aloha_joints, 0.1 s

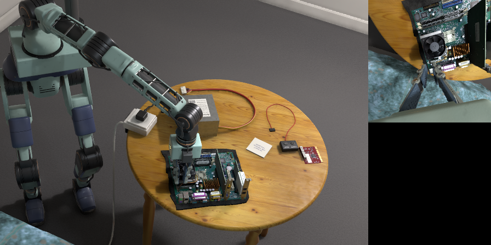R joints -20 77 31 37 -32 71 -130, 639 335 95, 1 -1 -100, 19 98 -1, 17. Torso joints 374. Camera 1751 -197 1548, -65 30 -70, 35 93 8
[-0.348, 1.345, 0.535, 0.641, -0.565, 1.242, -2.266, 0.12, 0.374]

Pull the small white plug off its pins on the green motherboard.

[-0.352, 1.383, 0.528, 0.630, -0.569, 1.211, -2.266, 0.12, 0.373]
